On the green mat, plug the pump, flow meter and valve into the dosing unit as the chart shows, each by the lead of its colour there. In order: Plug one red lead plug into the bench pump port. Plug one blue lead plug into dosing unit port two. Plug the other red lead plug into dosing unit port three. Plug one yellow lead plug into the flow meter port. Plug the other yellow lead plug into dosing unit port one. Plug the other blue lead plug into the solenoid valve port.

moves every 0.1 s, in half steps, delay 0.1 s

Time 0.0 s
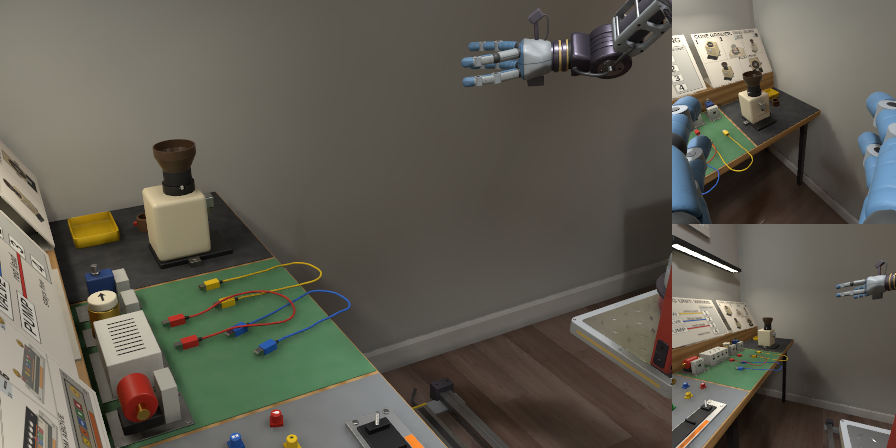C525 R568568593404513525525498597126t518426647i518574647m482574647r482426647e657499510

hold
R492506490508494494500t500504500i500496500m500496500r500504500
R479514475523482483500t500507500i500493500m500493500r500507500
R467524455540468470500t500510500i500491500m500491500r500509500
R462534442554456461500t500510500i500490500m500490500r500510500
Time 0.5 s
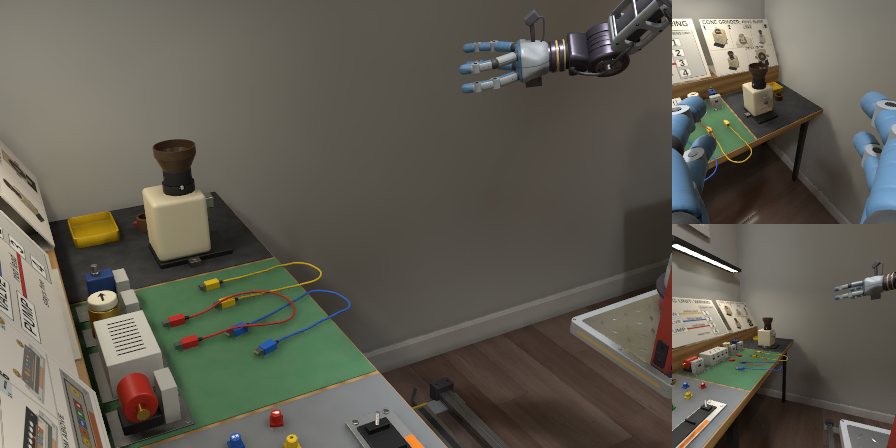C525 R565570589404519519517486598120t518432647i518568647m482568647r482432647e657500510

R463538438563450457500t500508500i500490500m500490500r500510500
R470540444567448458500t500506500i500489500m500489500r500510500
R478536452568446463500t500505500i500489500m500489500r500511500
R485534459570444465500t500506500i500489500m500489500r500511500
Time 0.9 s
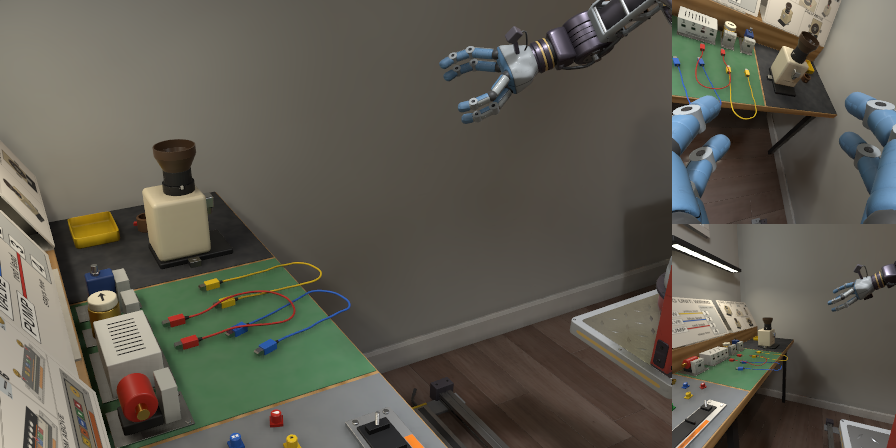C525 R558579576410544498469442575094t518443647i518553647m482553647r482446647e656500510

R489530469569444467500t500507500i500489500m500489500r500511500
R491526477571444469500t500508500i500489500m500489500r500511500
R493522486570444471500t500508500i500489500m500489500r500511500
R494516492570442473500t500508500i500489500m500489500r500511500
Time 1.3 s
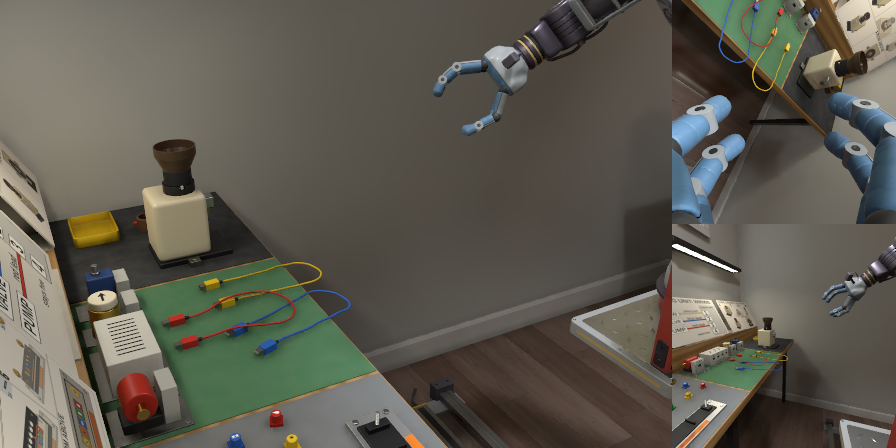C525 R556585570425566492435427521071t518453647i518540647m482540647r482460647e656500510

R492508500571442476500t500508500i500489500m500489500r500511500
R490502506571440478500t500508500i500488500m500488500r500511500
R487496511571440480500t500509500i500494500m500494500r500506500
R486490517571440480500t500510500i500494500m500494500r500506500
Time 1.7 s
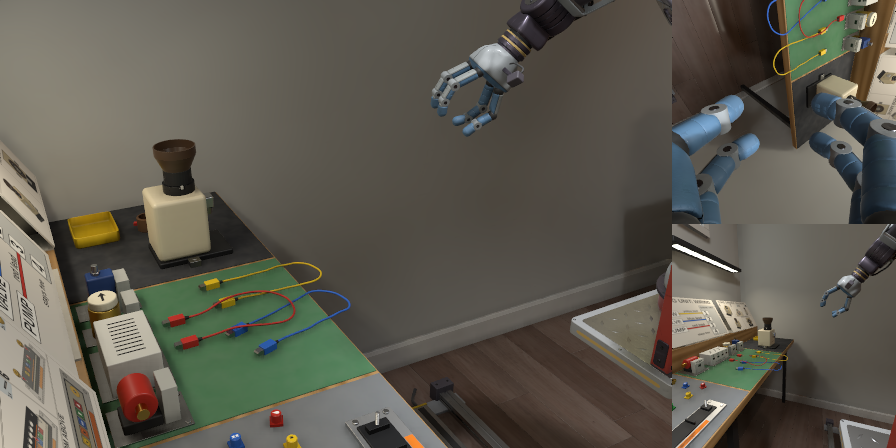C525 R555587571438579500429444457048t518463647i518527647m482527647r482472647e655500509

R481482520571442480500t500511500
R477474521571442480500t500502499i500496499m500496499r500504499
R475472519564446482500t500509497i500485495m500485495r500515495
R478472515552456488500t500503500i500500499m500500499r500501500
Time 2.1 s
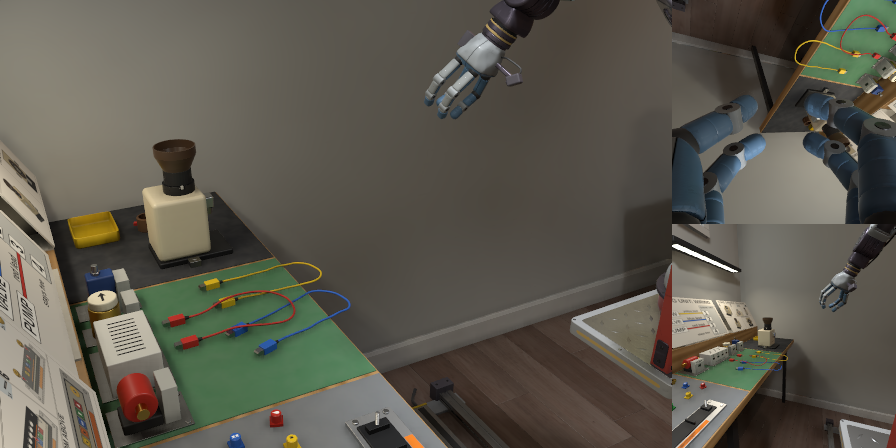C525 R550582576446583516452485413032t518472646i518520646m482520646r482479646e654500509

R486482509532474493500t500503500i500498500m500498500r500503500
R493492504515488497500t500500501i500507502m500507502r500493502
hold
R500500500
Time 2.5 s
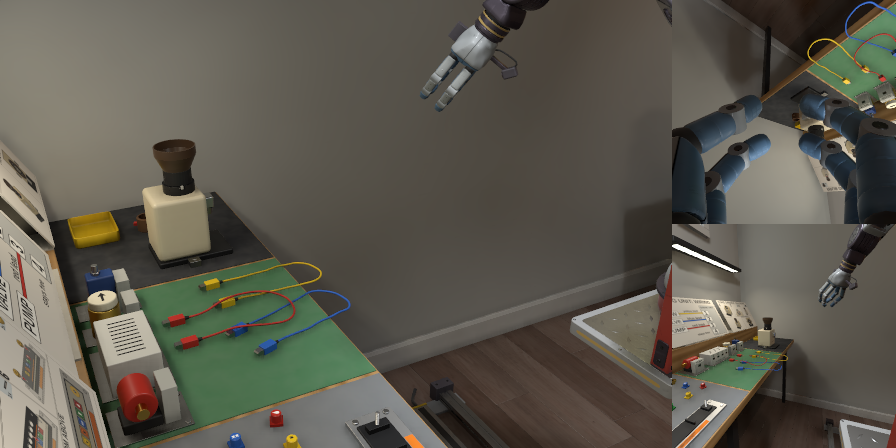C525 R548580578446581521464501407031t518476646i518522646m482522646r482478646e654500509

hold
B502500503
B508500510
B517500522
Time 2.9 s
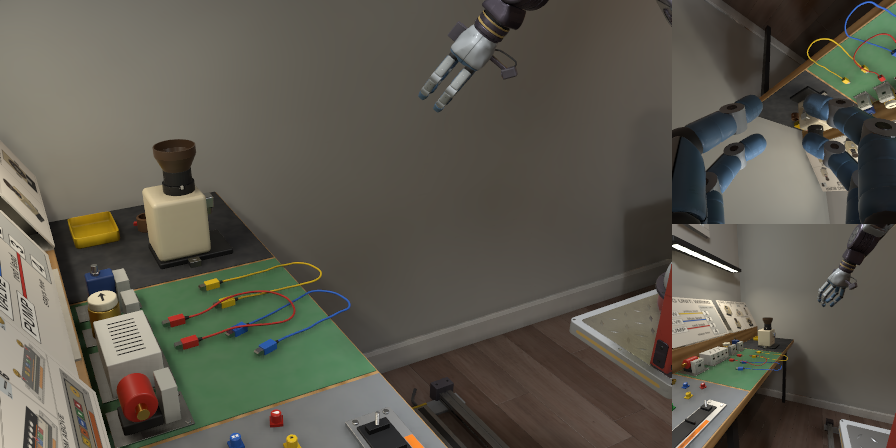C525 R547579577446581521464500407032t518476646i518523646m482523646r482476647e653500509

B526499533
B535498544
B543498553
B551496562
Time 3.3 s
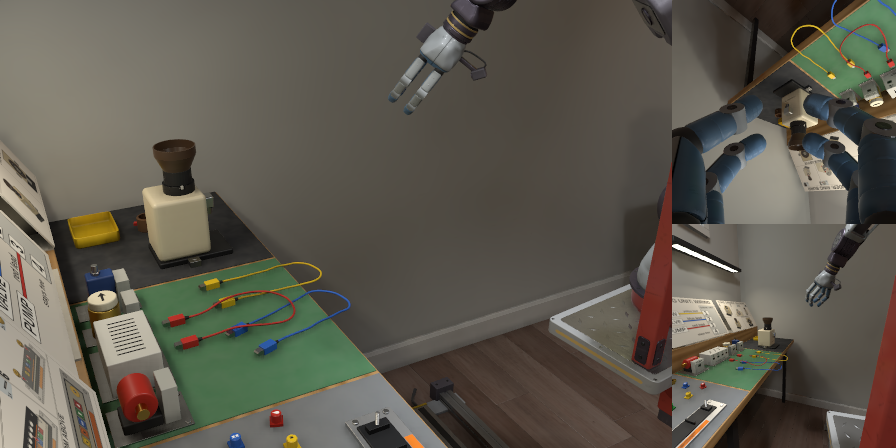C525 R526579571444581515475500403032t518476646i518523646m482523646r482476647e639500516

B557492569
B562488575
B565485580
B567481583
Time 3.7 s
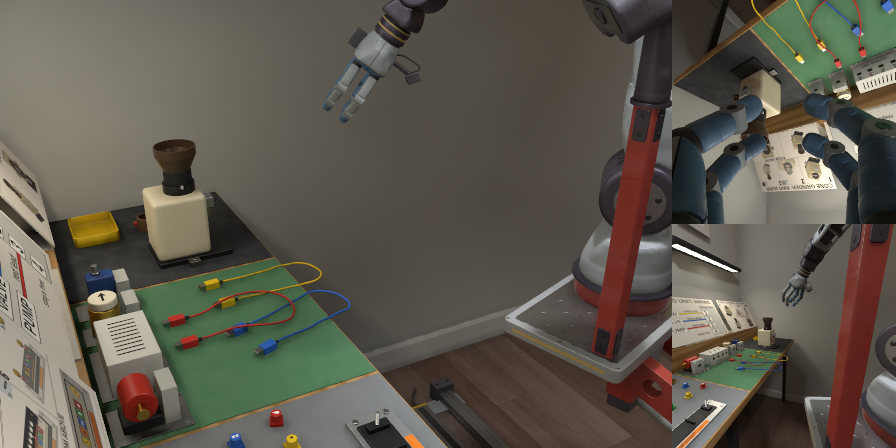C525 R494579558442581503496500400032t518476646i518523646m482523646r482476647e616500528

B568476585
B566471585
B563468583
B558467579
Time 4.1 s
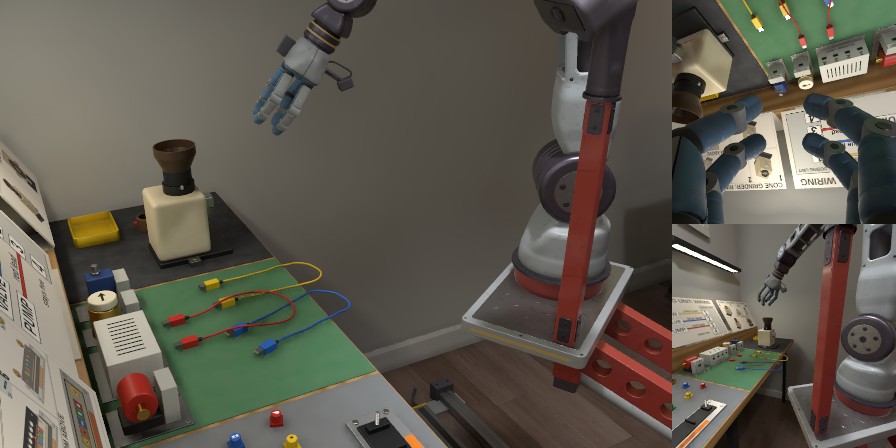C525 R466579538443582489520500402032t518476646i518523646m482523646r482476647e592500538

B552466575
B545466569
B539468561
B532471553
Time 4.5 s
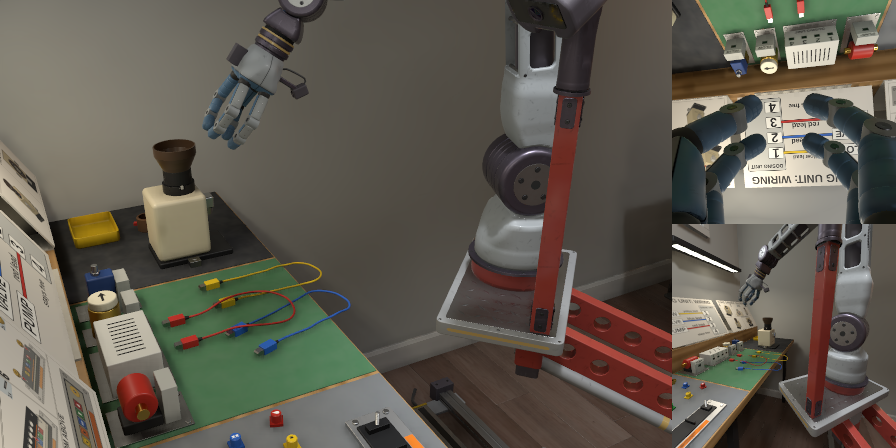C525 R453580522446582479537500407032t518476646i518523646m482523646r482476647e579500544

B524476543
B517481533
B511488522
B506494511
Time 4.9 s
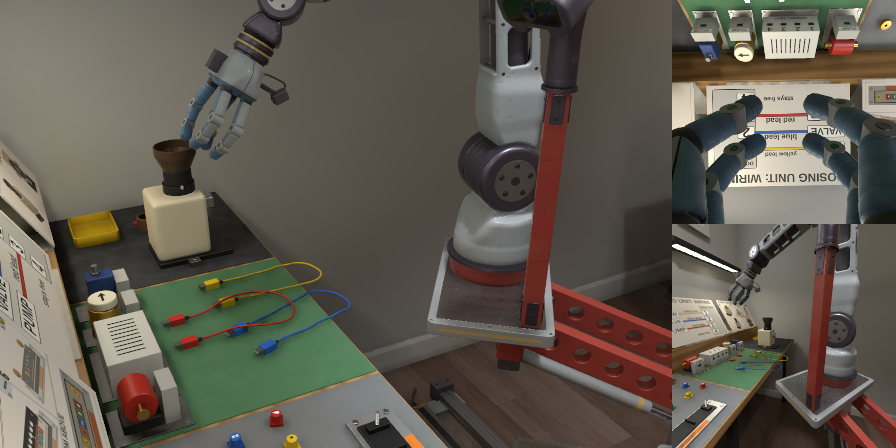C525 R448579510449581472548500412032t518476646i518523646m482523646r482476647e568500547

hold
hold
hold
hold
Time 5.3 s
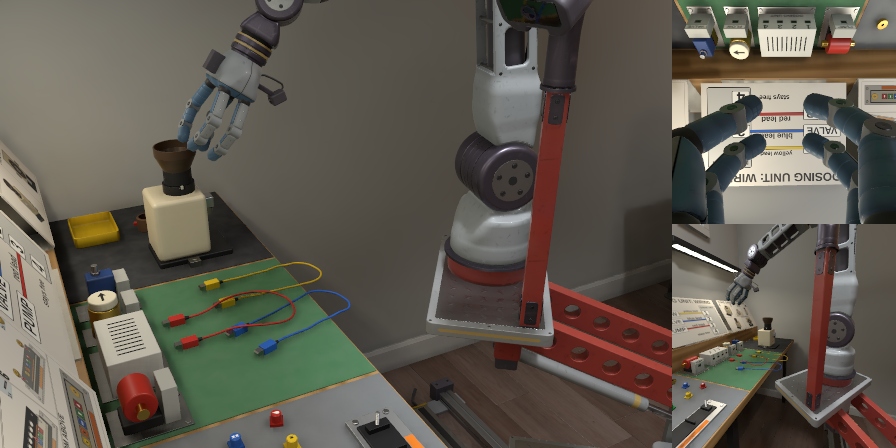C525 R448580509449581472548500413032t518476646i518523646m482523646r482476647e568500547

hold
R500504500
R498510500e498510501
R498520500e498520501
R498528501e499530504
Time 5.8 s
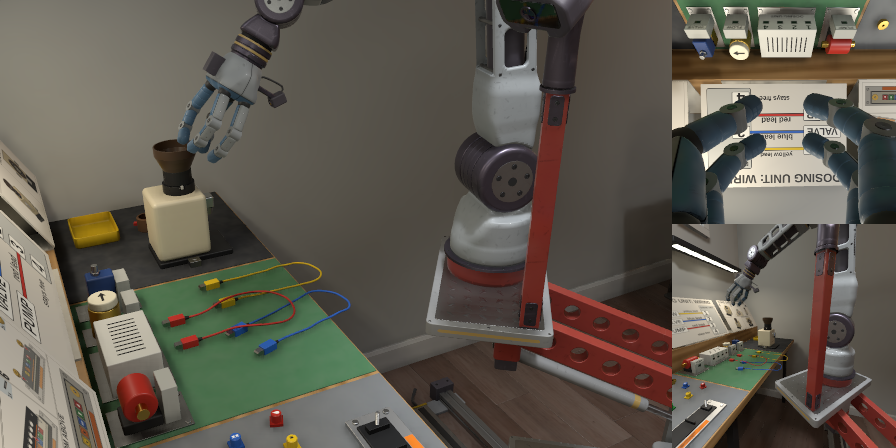C525 R448582509449581472548500413032t518476646i518523646m482523646r482476647e567501548

R500536500e499536504
R500544500e497542505
R500552500e495544503
R500554500e495544503
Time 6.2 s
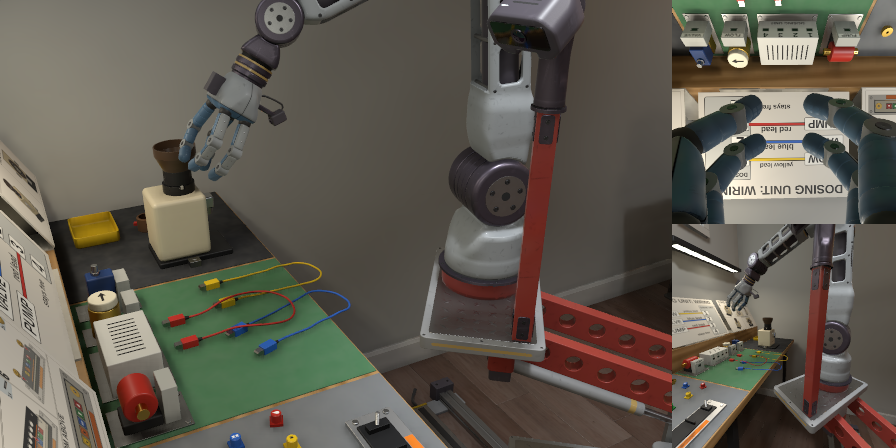C525 R448590510449581472548500413032t518476646i518523646m482523646r482476647e567509548

R500552500e495544503
R500544500e499544504
R500542500e499544504
R500544500e499544504
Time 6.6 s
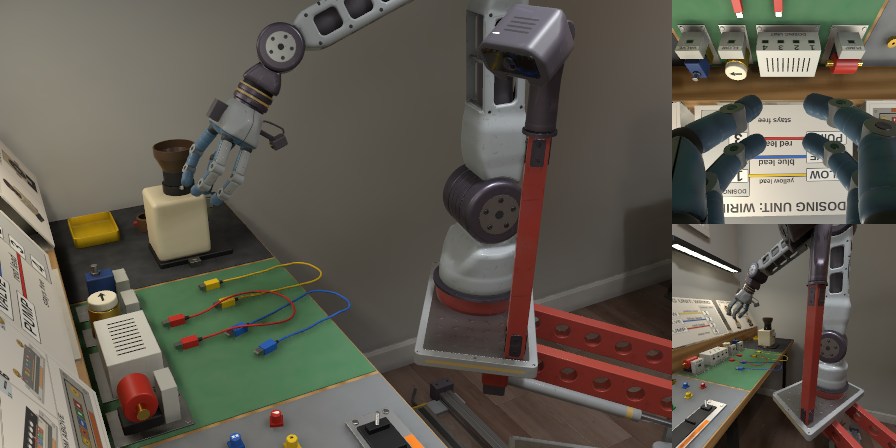C525 R447599510449581472548500413032t518476646i518523646m482523646r482476647e566516549

R502542500e501544504
R502544500e501544502
R502542500e500544502
R500546500e498544501
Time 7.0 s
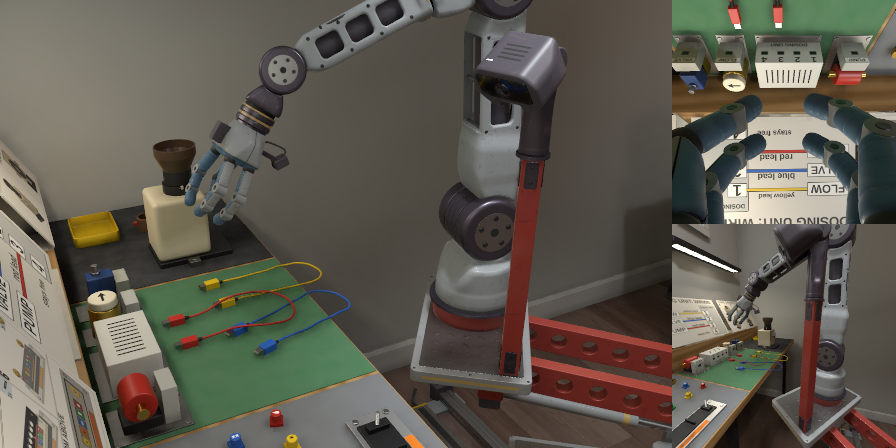C525 R448609510449581472548500413032t518476646i518523646m482523646r482476647e566527550

R500542498e500544502
R500546498e500544502
R500544500e500544500
R500542500e500544500
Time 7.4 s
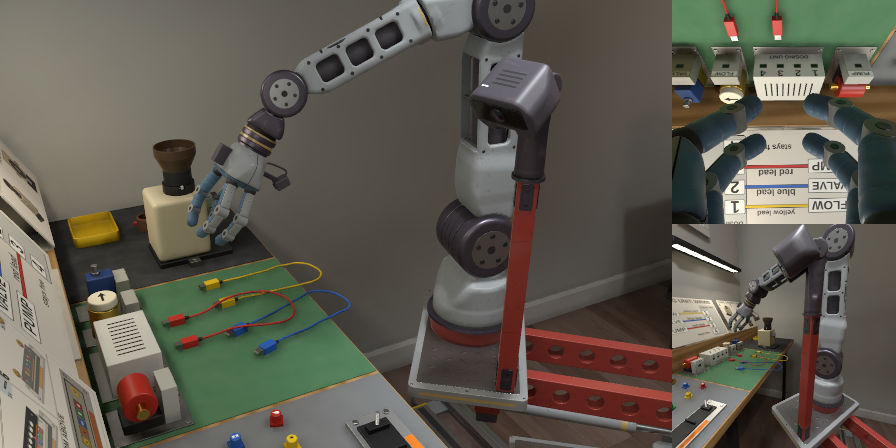C525 R448619510449581472548500413032t518476646i518523646m482523646r482476647e566536550

R500542500e502544500
R502544500e500544500
R502544500e502544500
R500542500e502544500
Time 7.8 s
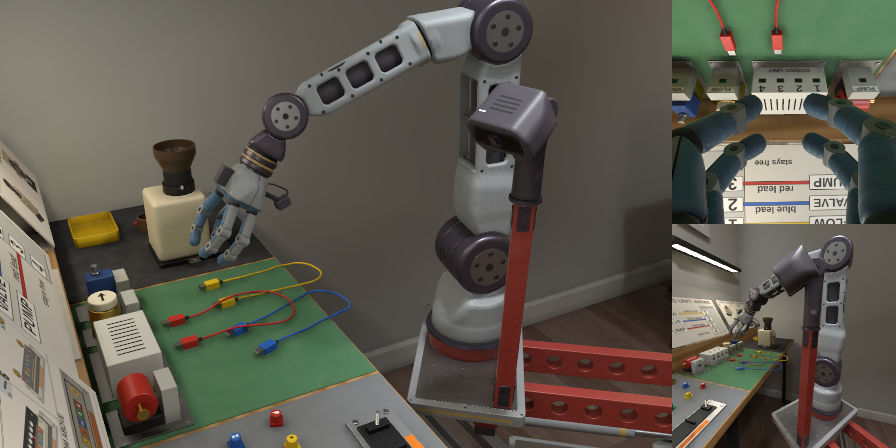C525 R448627510449581472548500413032t518476646i518523646m482523646r482476647e567545550

R500542500e500544498
R500542500e500544498
R502544500e500544498
R500546500e500544498
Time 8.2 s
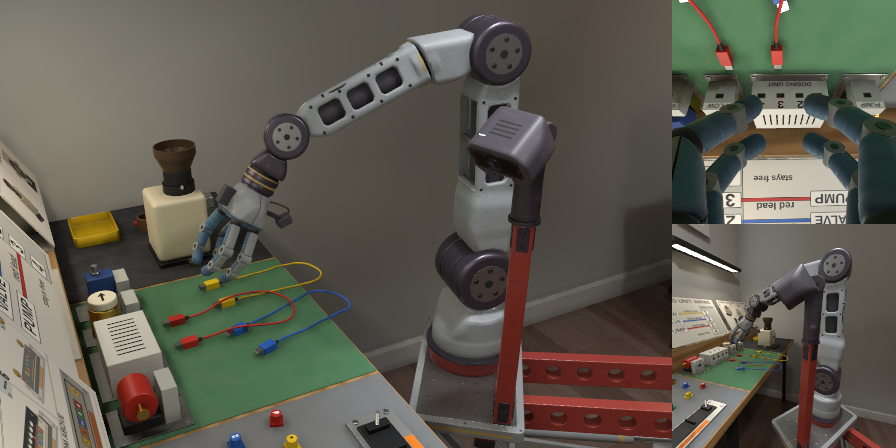C525 R448636510449581472548500413032t518476646i518523646m482523646r482476647e567554550

R500542500e500544498
R500542500e500544498
R500542500e503544497
R500540500e503544497
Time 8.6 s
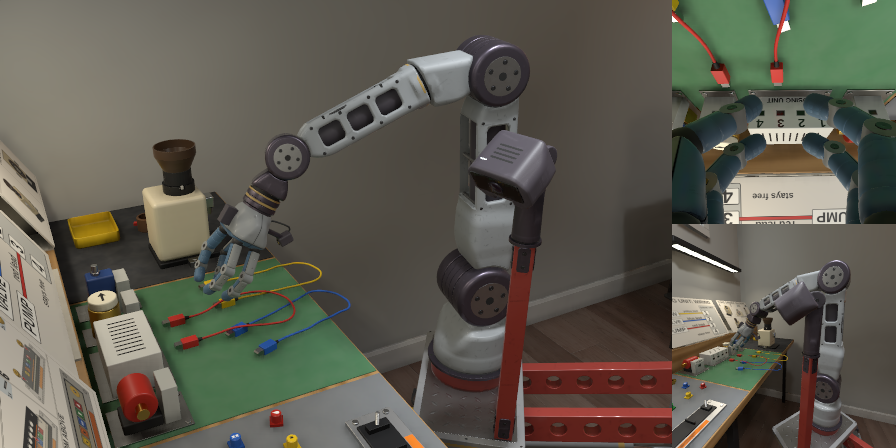C525 R448644510449581472548500413032t518476646i518523646m482523646r482476647e567561549

R500532500e505544497
R500524500e505536497
R500516500e502522499
hold
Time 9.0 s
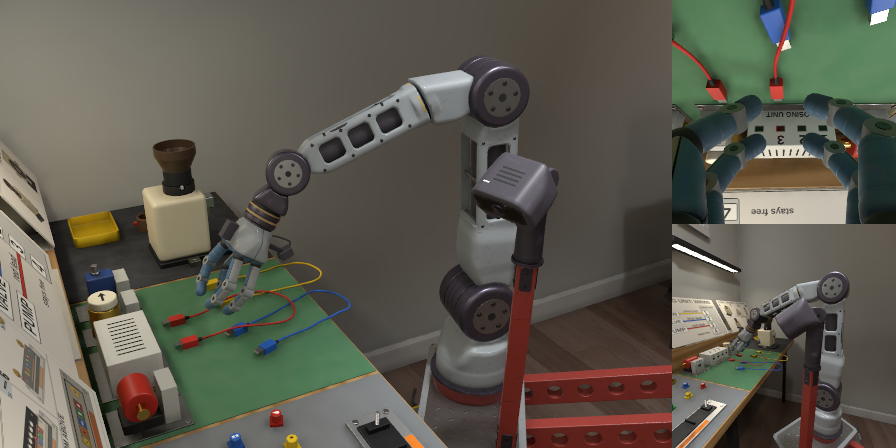C525 R448650509449581472549500413032t518476646i518523646m482523646r482476647e568570549

hold
R496502499
R481510493
R464516487
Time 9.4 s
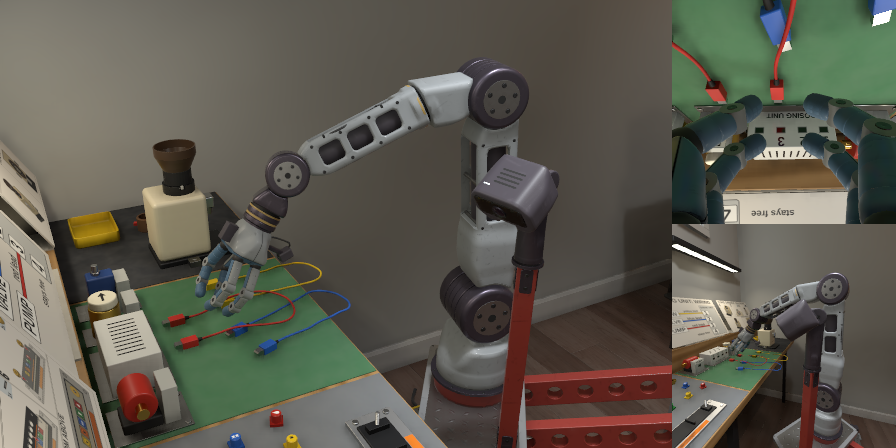C525 R447651509449581472548500413032t518476646i518523646m482523646r482476647e566571548

R446526483500502500500
R441532480
R451544482
R470550489500500500500
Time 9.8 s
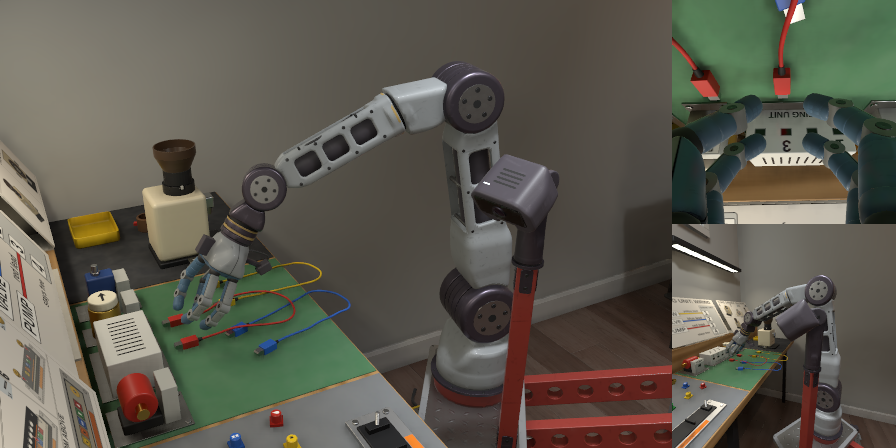C525 R436657505449582473548500412032t518476646i518523646m482523646r482476647e554572545

R485546494
R495534497
R500518498
hold
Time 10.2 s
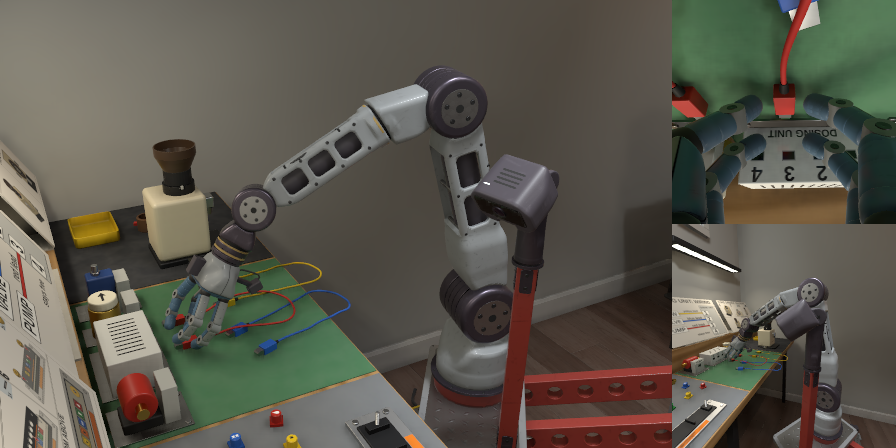C525 R434665505449582473548500412032t518476646i518523646m482523646r482476647e549573544

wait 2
Rt500503500i500497500m500497500r500503500
Rt500504500i500496500m500496500r500505500
Rt500504500i500496500m500496500r500505500
Rt500504500i500496500m500496500r500505500
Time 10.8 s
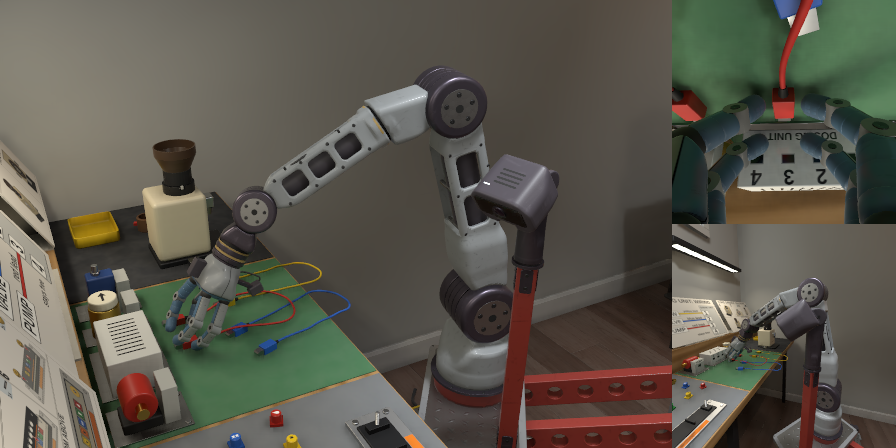C525 R434665505449582473548500412025t518480646i518520646m482520646r482480647e549573544

Rt500504500i500496500m500496500r500505500
Rt500504500i500496500m500496500r500505500
Rt500504500i500496500m500496500r500505500
Rt500504500i500496500m500496500r500505500
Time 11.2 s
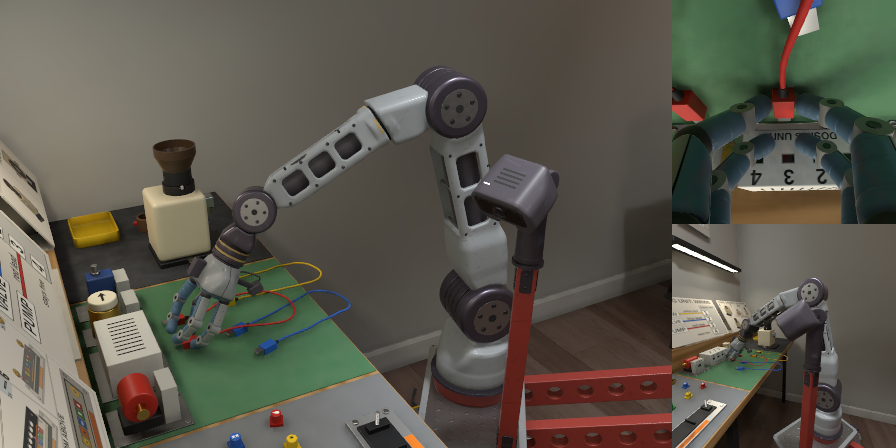C525 R434665505449582473548500412016t518484646i518516646m482516646r482486647e549573544

Rt500499500i500499500m500496500r500505500
Rt500499500i500501500m500496500r500505500
Rm500496500r500505500
Rm500496500r500505500
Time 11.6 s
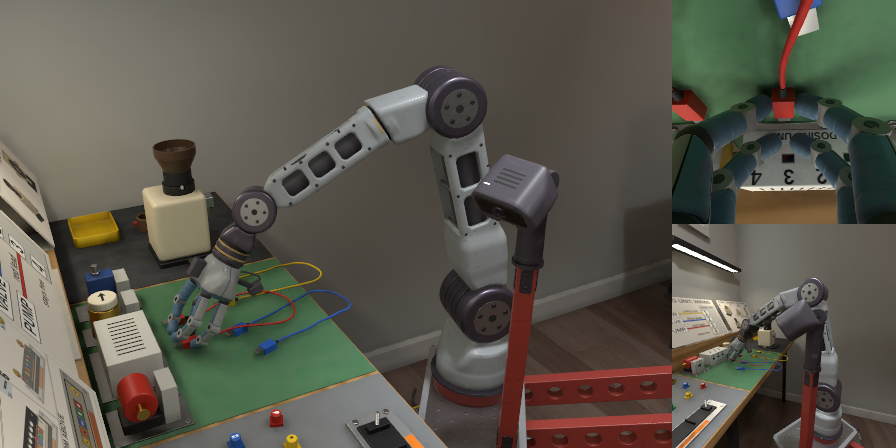C525 R434665505449582473548500412017t518484647i518516647m482512646r482491647e549573544

Rm500495500r500505500
Rm500495500
Rm500495500
Rt500512495i500482493m500484492r500517491
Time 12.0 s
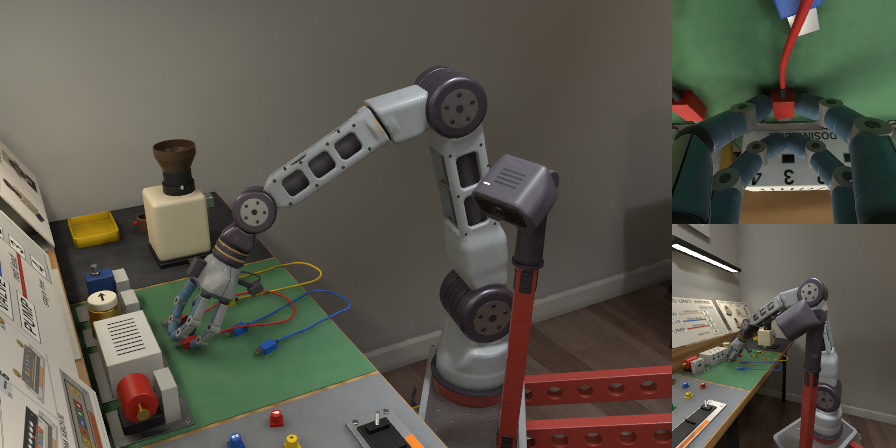C525 R434665505449582473548500412017t518484647i518517647m482508647r482494648e549573544

Rt500502500i500498500m500497499r500502499
Rt500504499i500494498m500492497r500509496
Rt500516493i500478489m500475486r500525485
Rt500527485i500463477m500461472r500539471
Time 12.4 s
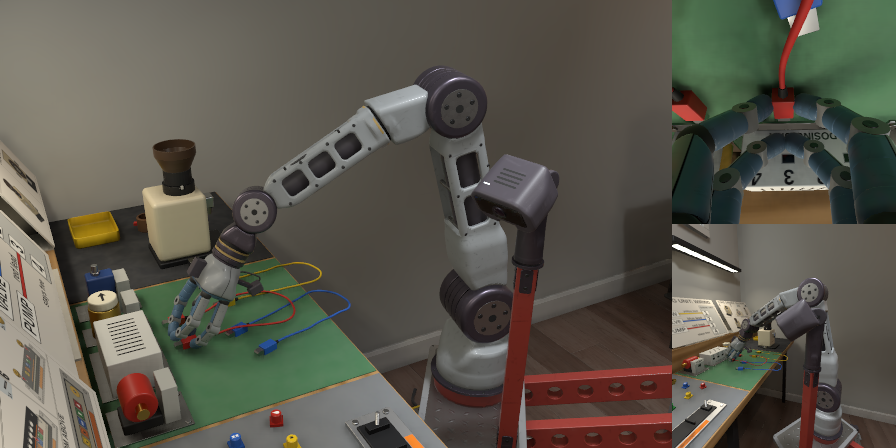C525 R434665505449582473548500412012t518486646i518514646m482506647r482495647e549573544

R500488500t500530482i500459473m500458467r500542466
R502468500r500542466
R507448496
R513434487
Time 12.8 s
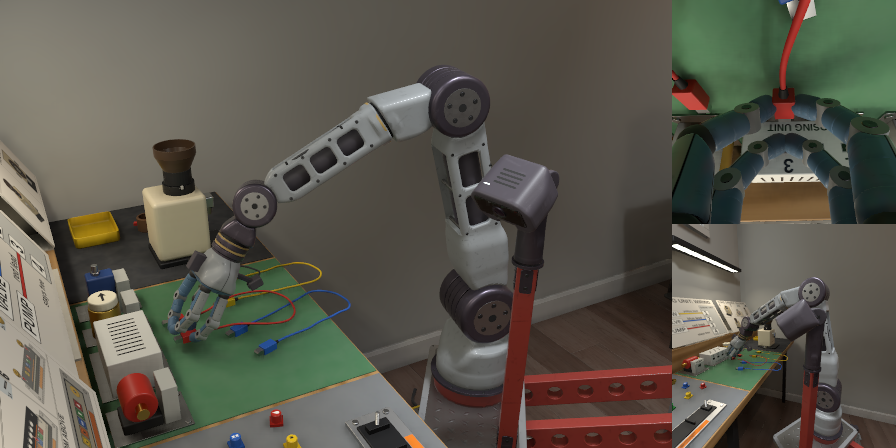C525 R435659504449582473548500412010t518487645i518513645m482505646r482496646e552572544

R523440464
R535466436500502500500
R543490413
R547500406
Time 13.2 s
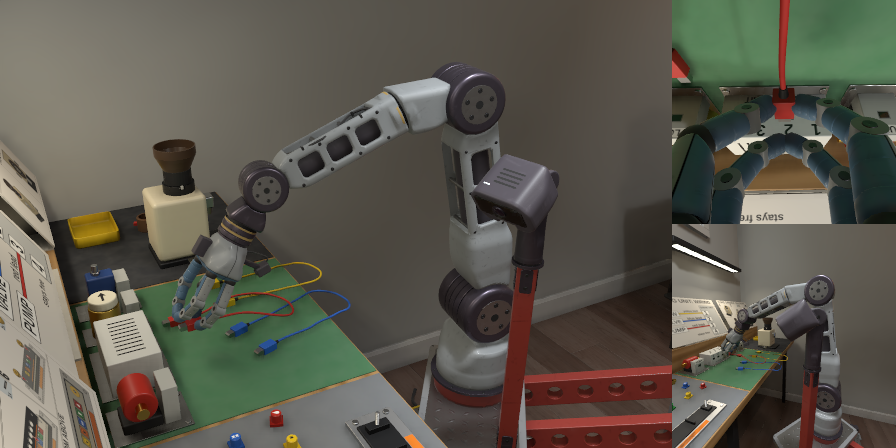C525 R441651493449581473547500412010t518487645i518514645m482505646r482496646e557571544

R545502406
R544500408
R535506414
R517520428
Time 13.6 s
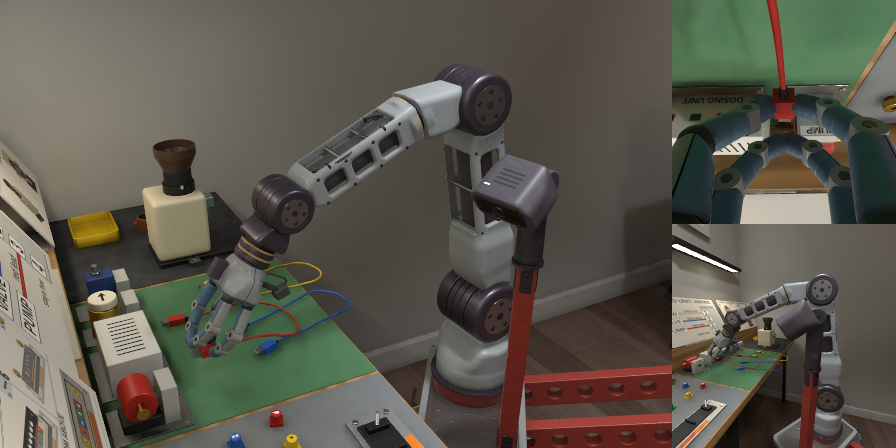C525 R450651474448581473547501412010t518487645i518514645m482505646r482496646e558572541

R498532448
R484532470
R485524486
R491512496500502500500
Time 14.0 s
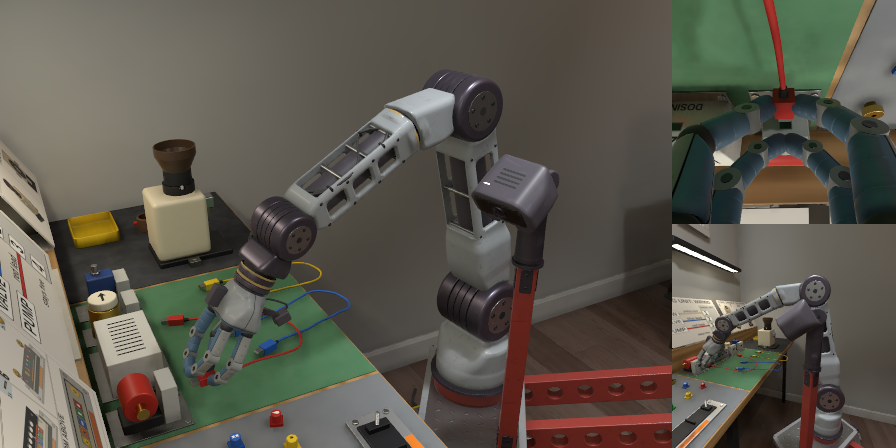C525 R449657467449582473547500412010t518487645i518514645m482505646r482496646e553573537

hold
R500500500
hold
Ri500459473m500494495r500506495
Rm500509500r500492500
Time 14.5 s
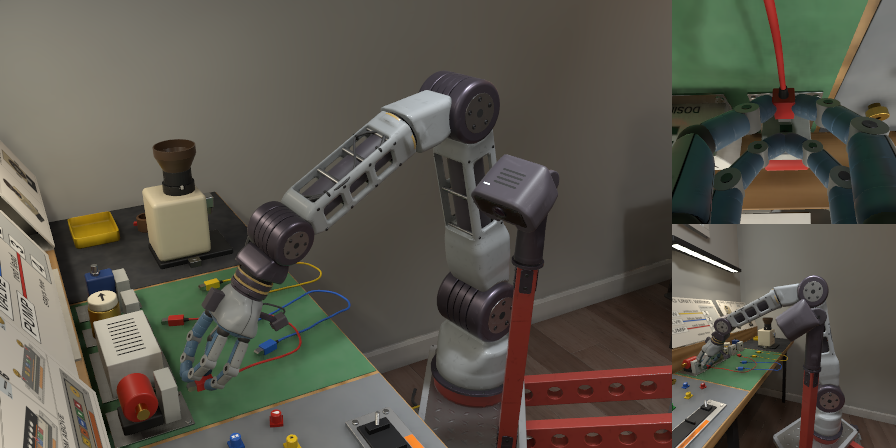C525 R448658467449582474546500411010t518487645i518514645m482505646r482496646e552573536

Rm500518505r500482505
Rm500518505r500482505
Rm500518504r500482504
Rm500519502r500481502
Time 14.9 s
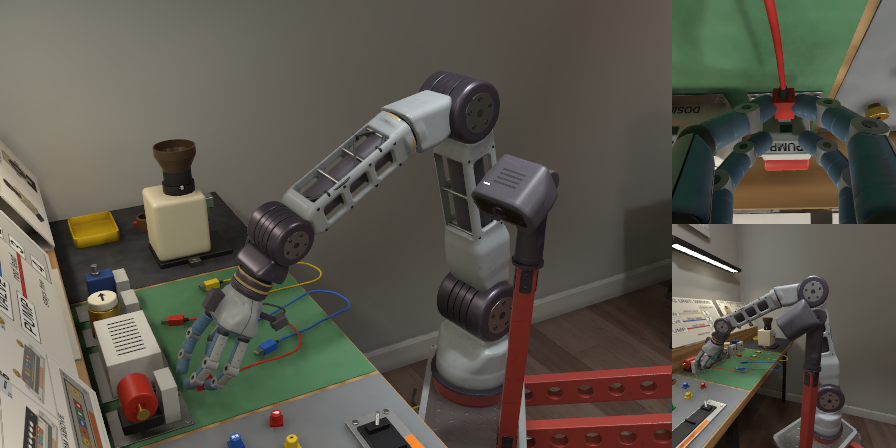C525 R448658467449582474546500411010t518487645i518513645m482524651r482477651e552573536

Rm500519502r500481502
Rm500519500r500481500
Rm500519499r500481499
Rm500519498r500481498
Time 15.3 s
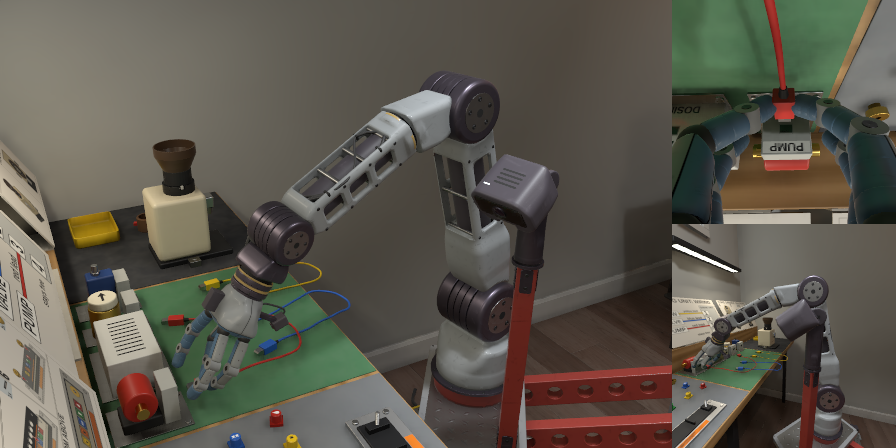C525 R448658467449582474546500411010t518487645i518513645m482545652r482457652e552573536

Rm500519496r500481497
Rm500519495r500481495
hold
Rm500512496r500488496
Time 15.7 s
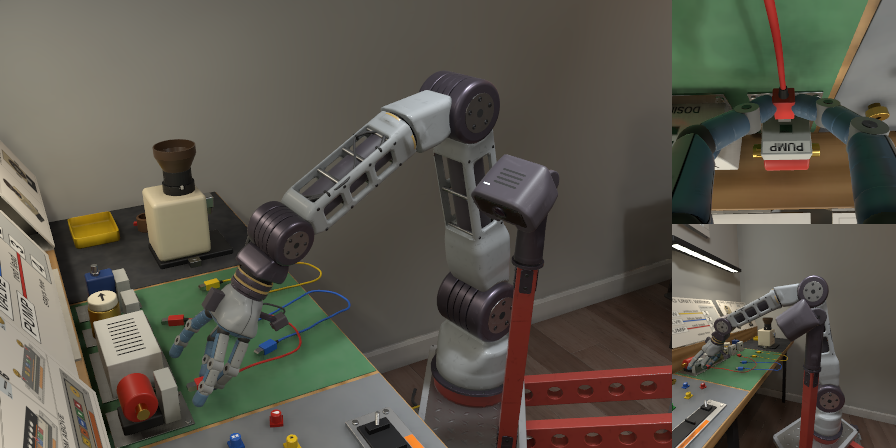C525 R448658467449582474546500411010t518487645i518513645m482570647r482432648e552573536

Rm500517492r500484493
Rm500518491r500482492
Rm500517490r500482491
Rm500515490r500485490
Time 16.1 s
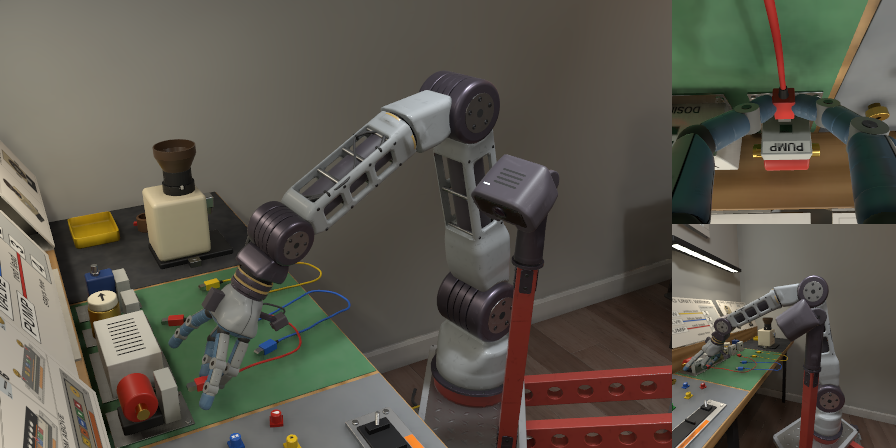C525 R448658467449582474546500411010t518487645i518513645m482587640r482415641e552573536

Rm500512491r500487490
Rm500509493r500490492
Rr500495496
Rm500503498r500497498
